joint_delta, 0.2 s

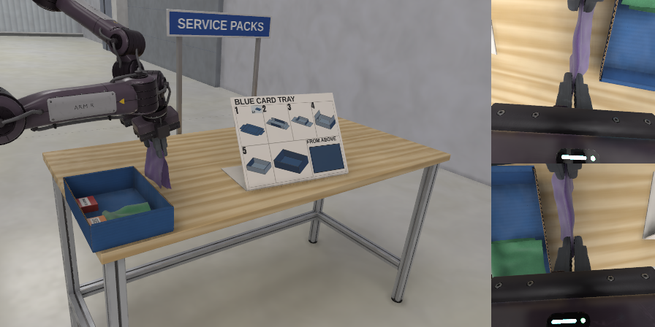R joints 12 -3 -6 84 -47 -76 -37, 536 -61 153, 24 24 -94, 97 -2 24, 3. L joints 76 14 -107 74 -59 -19 58, 538 35 151, 24 -1 -97, -97 2 -24, 3. Torso joints 939. Base. Camera 134 -997 533, 55 75 -37, 82 -57 7

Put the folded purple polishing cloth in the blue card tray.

R477510491517502510504498 L490503497516504485510499 B500500500
